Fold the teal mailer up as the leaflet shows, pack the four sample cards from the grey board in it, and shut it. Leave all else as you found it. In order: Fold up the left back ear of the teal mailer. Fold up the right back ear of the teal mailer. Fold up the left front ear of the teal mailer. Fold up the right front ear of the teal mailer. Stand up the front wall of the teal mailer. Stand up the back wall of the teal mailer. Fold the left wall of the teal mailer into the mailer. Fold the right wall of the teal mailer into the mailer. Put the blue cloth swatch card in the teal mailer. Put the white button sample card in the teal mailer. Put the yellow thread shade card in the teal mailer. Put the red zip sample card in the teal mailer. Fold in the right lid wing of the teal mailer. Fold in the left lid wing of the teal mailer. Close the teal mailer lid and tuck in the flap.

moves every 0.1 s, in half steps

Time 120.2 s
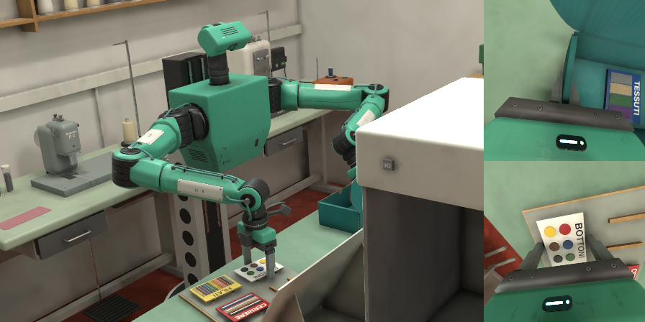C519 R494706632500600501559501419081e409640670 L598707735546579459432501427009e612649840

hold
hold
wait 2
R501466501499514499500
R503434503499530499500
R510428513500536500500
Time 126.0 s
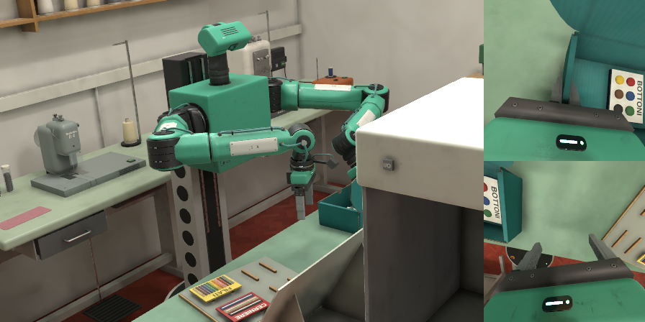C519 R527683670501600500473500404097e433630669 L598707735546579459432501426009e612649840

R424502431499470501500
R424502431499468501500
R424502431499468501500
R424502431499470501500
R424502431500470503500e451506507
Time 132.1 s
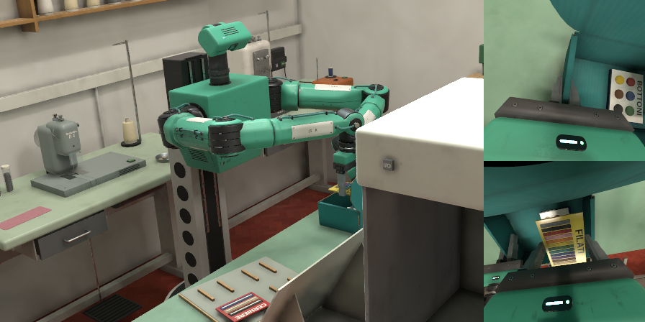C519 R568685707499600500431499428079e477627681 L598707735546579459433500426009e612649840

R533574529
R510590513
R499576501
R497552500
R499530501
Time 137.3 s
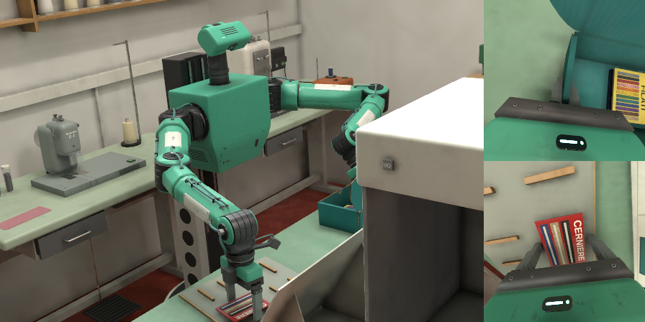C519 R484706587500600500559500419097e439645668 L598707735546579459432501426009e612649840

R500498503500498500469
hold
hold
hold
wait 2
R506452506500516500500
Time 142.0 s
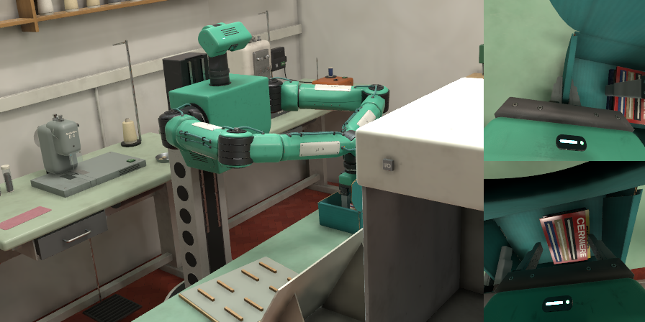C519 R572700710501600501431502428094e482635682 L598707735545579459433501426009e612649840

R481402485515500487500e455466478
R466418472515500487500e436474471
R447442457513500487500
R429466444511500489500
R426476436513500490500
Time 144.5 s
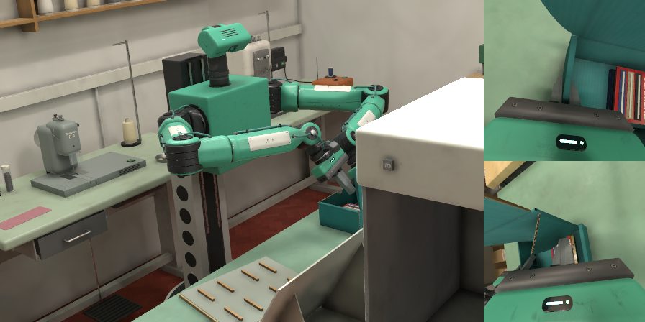C519 R568680693558580481434531431000e450634670 L598707735545580460433500426009e612650840

R563502478467506499500e571490516
R548500474473504502500e555488515
R528500480480502506500e538488512
R514502489489500506500
R506500494
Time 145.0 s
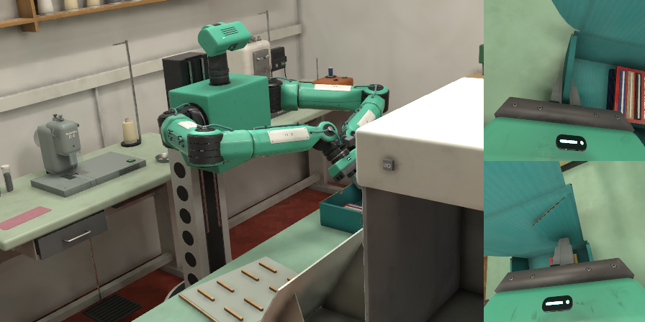C519 R579681688555575462432514428000e463631674 L598707735545580461434501425009e612649839

hold
hold
R473498524497500503500
R442498550496500507500
R431498559494500509500e482484496
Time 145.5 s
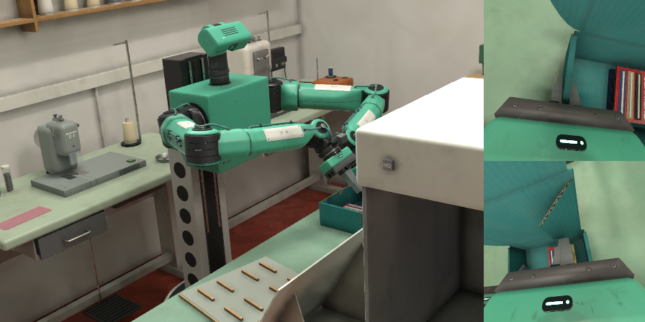C519 R570680695553575461432510428000e460630673 L598707735546579460433501426009e612649840

R431502553494500509530e483482497
R427514535494500509500e473494493
R425528511493500510500e463504489
R446548486494500509500e470520490
R479564470497500506500e484534493 L503516500491500494517
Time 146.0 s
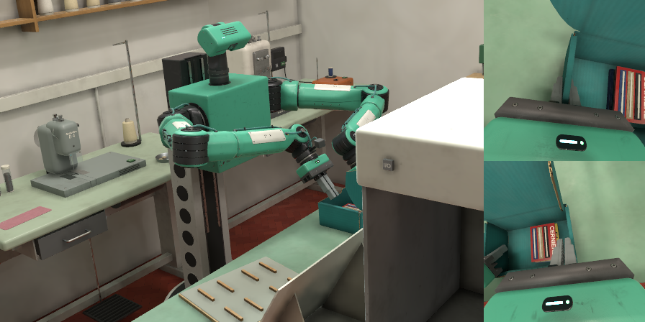C519 R554689699548577457431501427014e453630671 L598707735545579459432501426009e612649840

R510572465e503536497 L499488504
R527572462e514536500 L492456511
R531560469e520534503 L476426524
R520542483499498499470 L462416539497500497500
R508532494 L475422543500502511500
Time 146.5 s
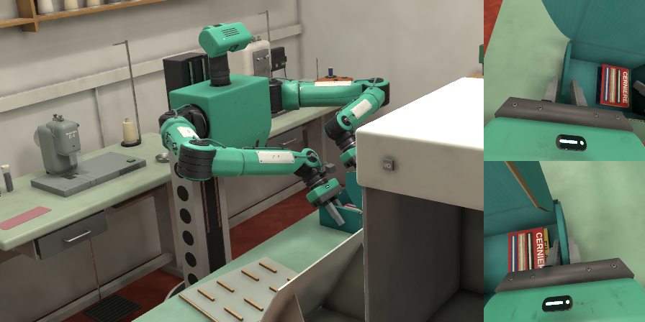C519 R560704691547577456432500427010e455638671 L592692741545578457432499427026e613644843

R501526499 L500434540504504527500
R501528501 L533450535506506534500e508476572
L555460526505508535500
L568468516505508535500
L574474505505508532474
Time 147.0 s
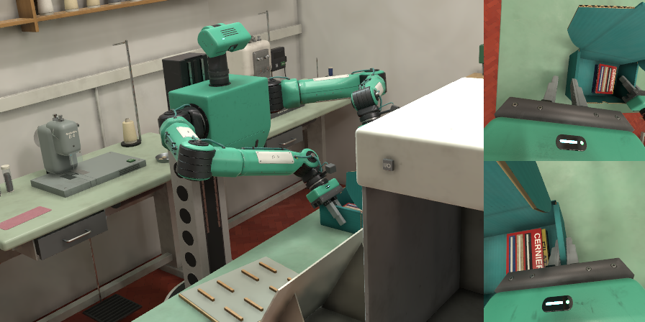C519 R560704691547576456432500426009e455639671 L604680749516590459431480430025e615639860

L573482494505506532500
L572486481505506535500
L568492465506508534500
L562496454505506532500
L556498446505506532500e494506415
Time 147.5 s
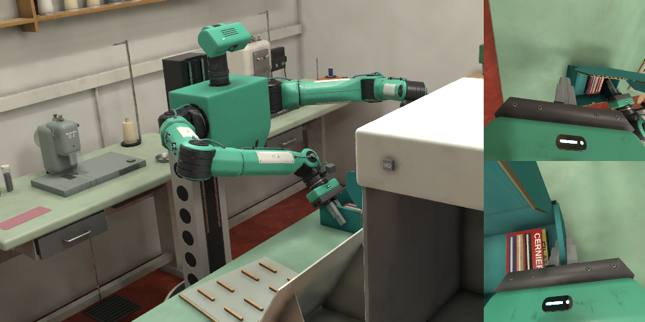C519 R560704691547576456432500426009e455639671 L623677741482591463437461434000e614642853

L546500442504506530500e488502404
L512500433503504520500e482502407
L475502437501500510500e485502429
L455500475494496497500
L446500520487490487500
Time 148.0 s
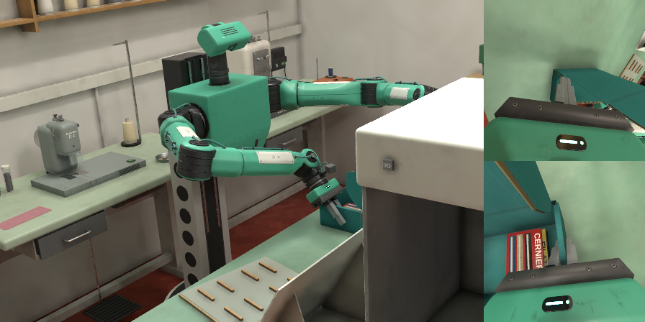C519 R560704691548576456432500426009e455639671 L621677728470588463441453435000e612643836

L441504543483486480500
L435510537481484479500
L431514519481484476500
L429518501484486473500
L435520478490488470500e500486486
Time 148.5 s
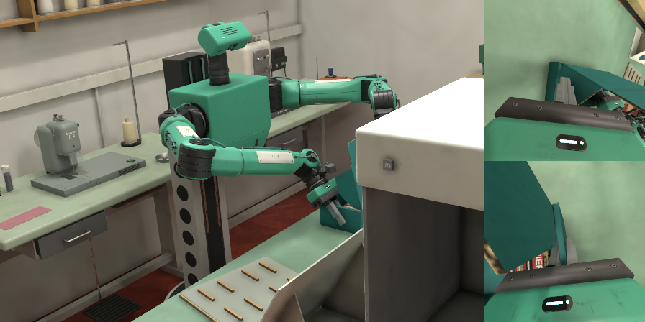C519 R560704691548576456433500426009e455639671 L603680734501584446440457433000e615644856

L445524462494488469500
L466516447495490468500
L487508436498492467500
L511504435500492466500
L528502440500494466500
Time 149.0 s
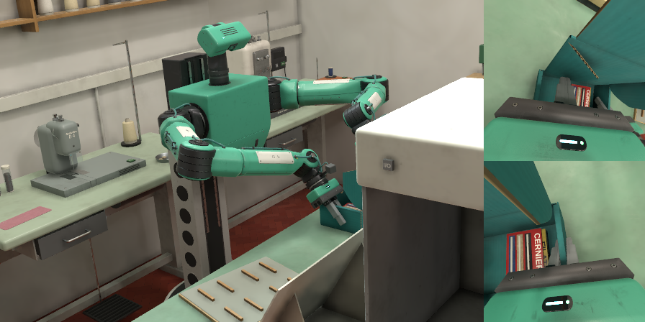C519 R560704691548576456433500426009e455639671 L599683720532577445435475428000e612640839

L531500457504496473500
L524500473507498482500e487480459
L515500487506498489500e493484479
L507500496e497496492
L504500499500500500500e499500496
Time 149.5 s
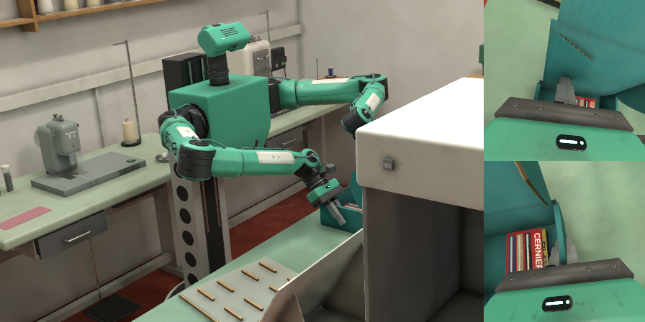C519 R560704691547576456432500427009e455639671 L603683715542575448434486426000e610637831

Le500502500
hold
L503500497
L497500503501500501500
L469496529513502510500
L441492554524502518500
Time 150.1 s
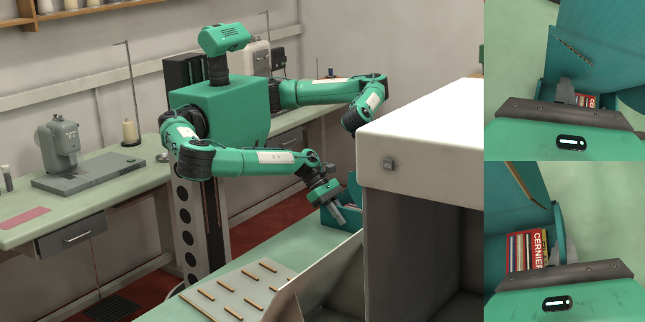C519 R560704691547576456432500427009e455639671 L600682717539578451434487426000e610637831

L430484563530502521500
L434474556531502522500e496470493
L451450527533502524500e487458473
L467428502533502524500e477452452
L477412483531504522500
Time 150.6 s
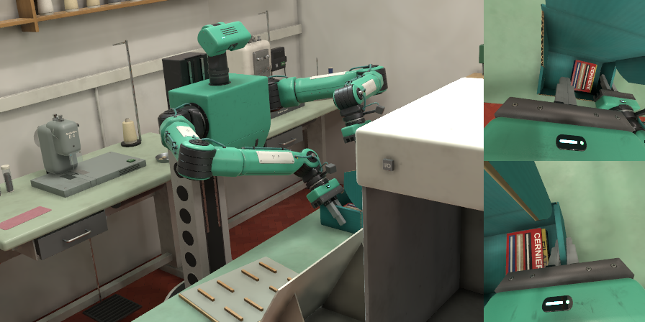C519 R560704691547576456432500427009e455639671 L585671727520595475434494425000e607627827

L484402476530504524500
L490402473530502524500
L498406467528502520500
L518412459518502513500
L541424450
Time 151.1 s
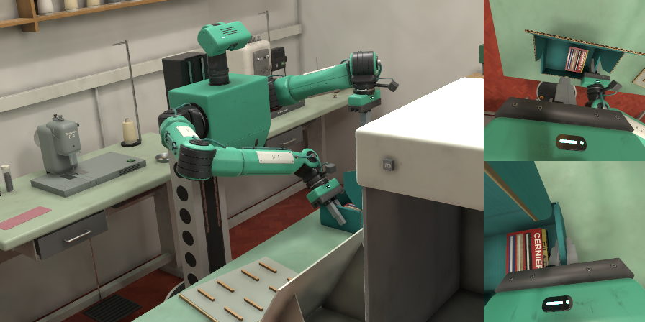C519 R560704691547576456432500427009e456639671 L584645719500600500433500426000e594615807

L562452440e440468435
L572476436e432480430
L559492451
L535502473
L518504490
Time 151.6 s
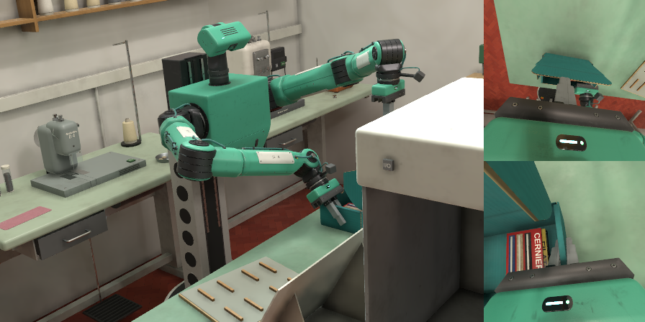C519 R560704691547576456432500427009e456639671 L597637705499600500433499426000e579610792

L508504497
hold
hold
hold
hold
L503502503
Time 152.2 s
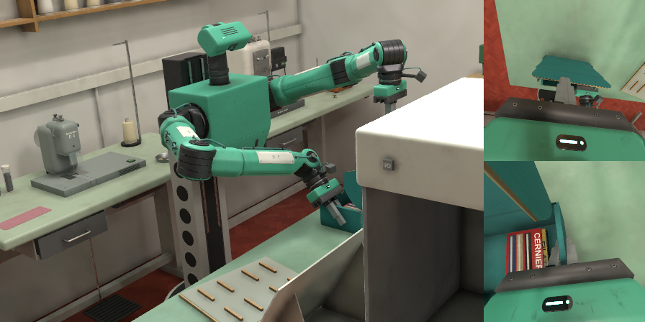C519 R560704691547577456432500427009e455639671 L598638705500600500433500426000e579610792

hold
L504500501
hold
hold
hold
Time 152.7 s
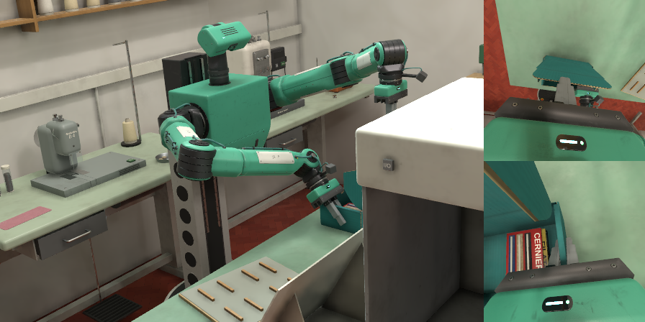C519 R560704691547577456432500427009e455639671 L599638705500600500433500426000e579610792

L493518507
L486532514
L490530513
L494516509
L483512517
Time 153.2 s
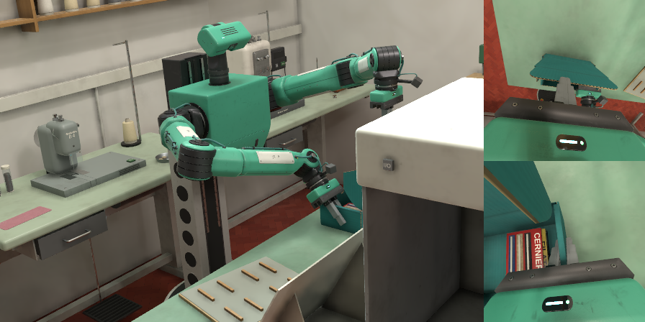C519 R560704691547577456432500427009e455639671 L596642708500600499433500426000e585613796

L468514530
L464522537e534508534
L466528534
L469540531
R500526500500502500500 L473554527
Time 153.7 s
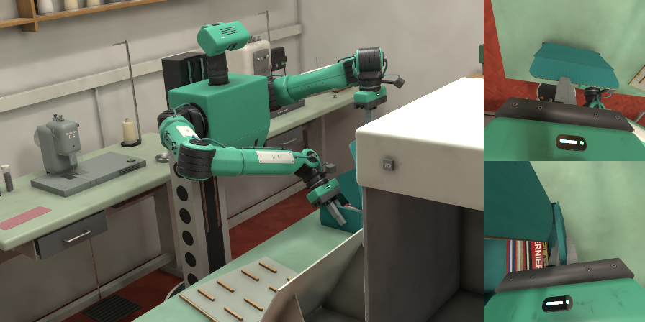C519 R560704691547577456432500427009e456639671 L586645717501600499433500426000e593614806

L482572519
L489576511
L494570506e514532508
L504568499e510530504
L515562487
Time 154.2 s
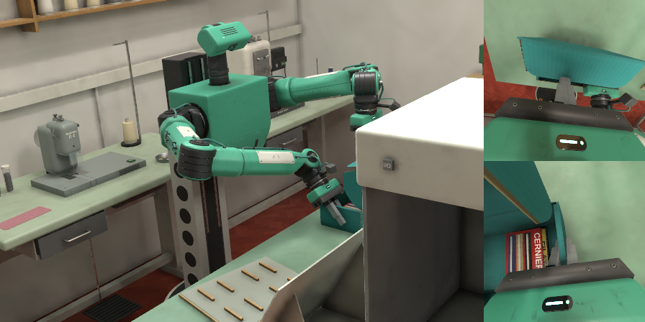C519 R560704691547577456432500427009e456639671 L584664719500600500433500426000e598623809

L525556480
L528542477
L528528477
L524516479
L518508484
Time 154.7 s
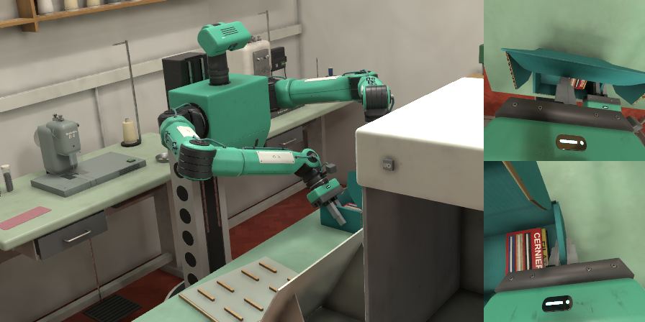C519 R560704691547577456432500427009e456639671 L590672713500600500433500426000e596628805

hold
L504502499
hold
hold
L482496527490500490500
L459492556480500478500e543486573
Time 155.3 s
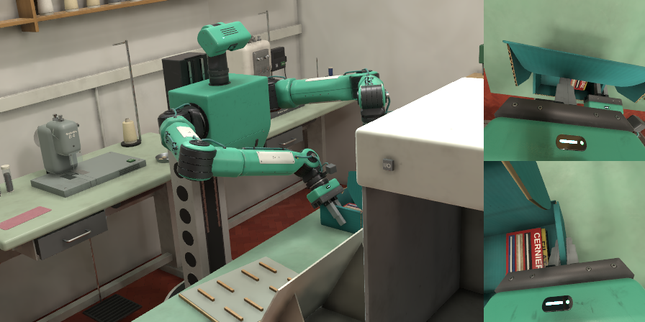C519 R560704691547577457432500427009e456639671 L588671716506600495433500426000e598628808

L454496570476500473500e542482580
R499520501499500499517 L455506565476500476500e535490573
R492494509 L457522561476500476500e527498561
R479458519 L458534560477500475500
R466424531 L457540558477502475500
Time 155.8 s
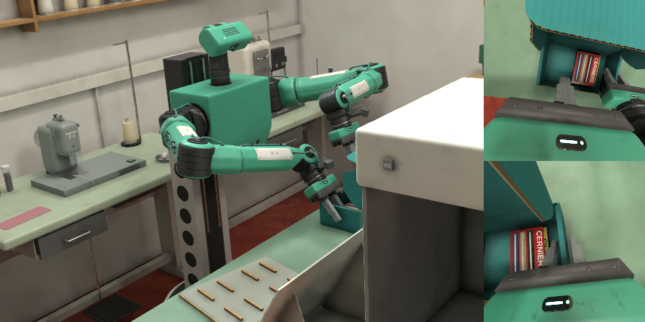C519 R558701692546577457432500427026e454637671 L578676731528592474433500426000e607626827

R458414540499498499500e476456499 L457544556477500475540
R466428529500488506500e475452500 L458548546477500475540
R480442514499476513500 L458552529477500475540
R486446509499468516500 L458556506477500475540
R485446507500468517500 L455558489477500475540
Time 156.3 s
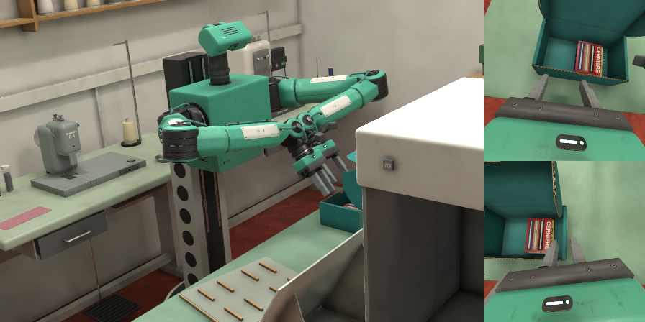C519 R550681699547581465448494415026e446625670 L565691740552572453433500426075e607632825

R486446509500468517500 L452556478477502475536e468546424
R489448511499468516500 L457554472477502478500e464544425
R497450514499468516500 L484542468486500486500e477534452
R506450517499468516500 L511526466e490518482
R514454520497470517500 L521514476e500508500
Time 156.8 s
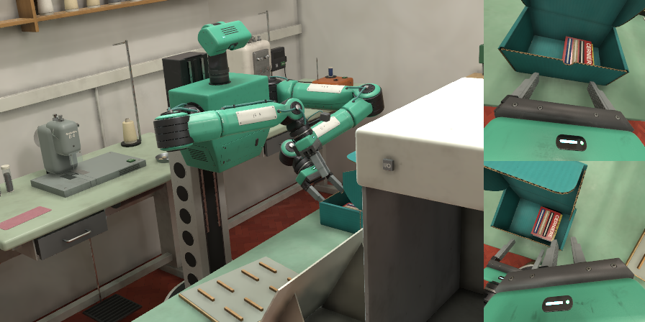C519 R549667702542588479478487403026e442617672 L560702731560558445432500426100e600642810

R521454521497470517500 L520504486e506500506
R523456522500468517500 L511498494
R523454522500468517500
R526456522499468516500 L499498501
R526456522499468516500
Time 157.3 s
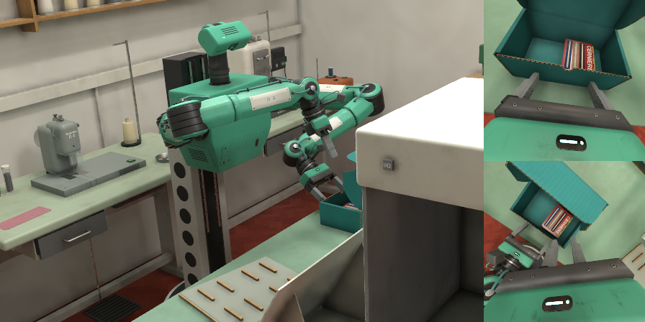C519 R555655708532594490511486402026e452610675 L562703730560558445432500426100e601641810

R526456520499470516500
R528458520499470516540
R531466517499468516540
R537474511499468516540
R544484504499470516540
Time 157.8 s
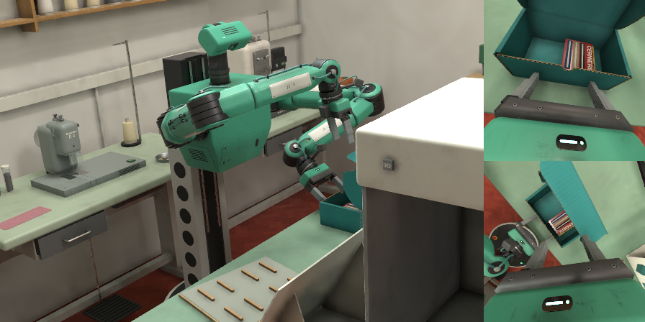C519 R565645712519598497542489410083e466607681 L562703730560558445432500426100e601642810

R549492498499470516538
R549496495499468516500e570500538
R551498494499468516500
R548502494499468516500
R542512497497470514500
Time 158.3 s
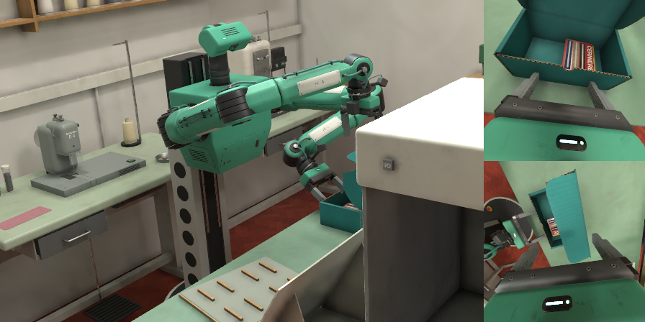C519 R579645710504600501568498427110e485607691 L562703730560558445432500426100e601642810

R531542497499480510500
R521570498499490504500
R510590499e513542493
R501590501e506540489
R499554501
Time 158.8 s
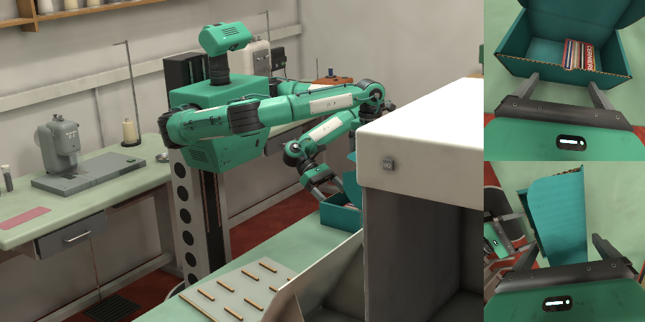C519 R583665710500600500574500432110e492616693 L562703730560558445432500426100e601642810

R499516501
R497498503
hold
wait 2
L497498500
R496498501 L496496501
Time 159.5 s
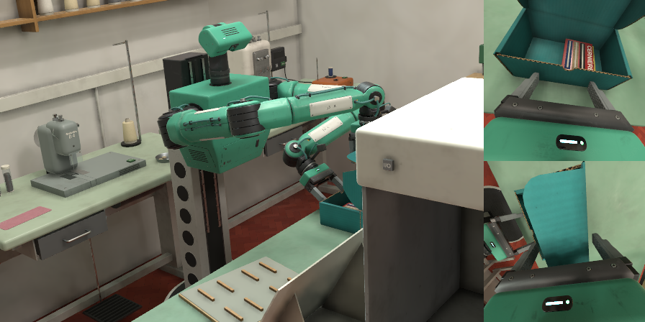C519 R583666710500600500573500432110e491618692 L562703730560558445432500426100e601642810

hold
hold
hold
R475506523
R454516544
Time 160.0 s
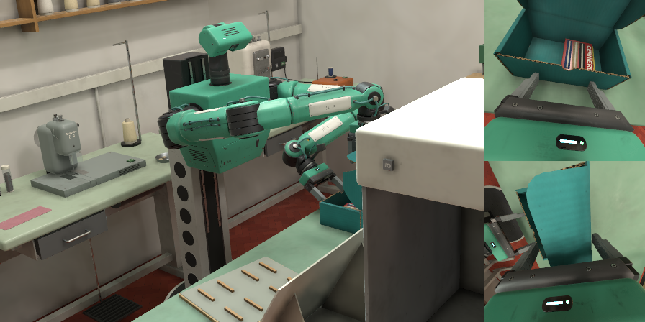C519 R581667711500600500573500432110e490618691 L562702730560558445432500426100e601642810

R451524544
R459532539e481508485
R466536531
R473536527
R479532521
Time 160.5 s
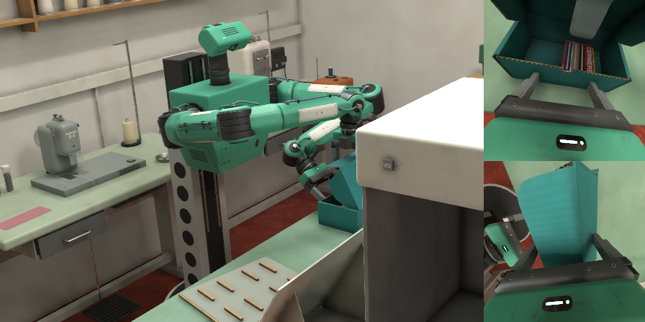C519 R571675721501600499573499432110e484620686 L562702730560558445432500426100e601642810

R483524514
R494516506
R503512497501498501486
R508510491
R510508490503500503470
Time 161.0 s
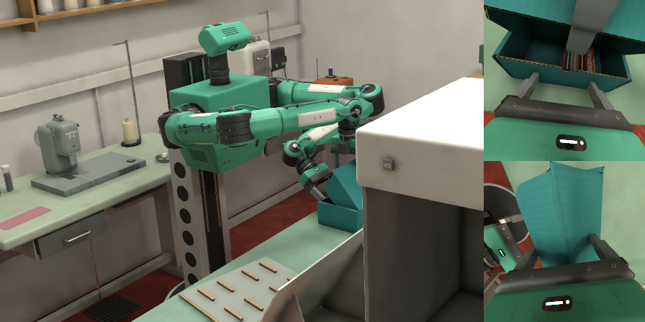C519 R571678721503600498574497432100e483621685 L561702730560558445432500426100e601642810

R507514493
R504518496506500508490
R508508491504500507481
R507504493504500504470
R503504497
